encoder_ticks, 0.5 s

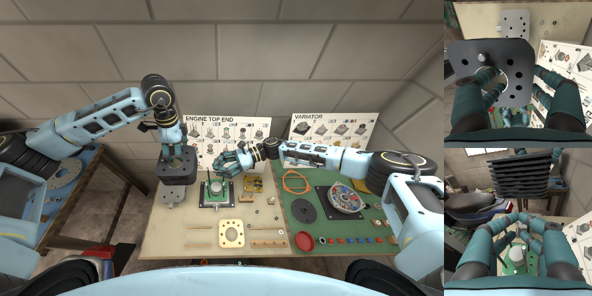R joints 68 39 -102 86 -15 50 165, 420 17 1033, -24 93 -26, 97 22 -10, 0, tips 19 -6 130, 19 7 130, -19 10 131, -19 -11 132. L joints 77 43 -73 108 -95 102 63, 442 153 1111, -4 0 -100, 100 0 -4, 43, tips 19 28 130, 19 -31 131, -19 -30 131, -19 29 130. Torso joints 833. Base. Head 0 52. Camera 132 1 1526, 62 0 -79, 0 -100 0
2827,2493,893,3025,1877,2614,3925,0,19,-6,130,19,7,130,-19,10,131,-19,-11,132,2921,2542,1223,3281,970,3208,2769,43,19,28,130,19,-31,131,-19,-30,131,-19,29,130,833,0,0,2048,2047,2635

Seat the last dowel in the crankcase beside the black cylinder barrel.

2934,2567,818,3095,1944,2638,3914,0,19,-4,129,19,4,129,-19,4,129,-19,-4,129,2928,2536,1227,3273,984,3221,2770,28,19,-3,116,19,16,106,-19,16,107,-19,-17,106,833,0,0,2048,2047,2635
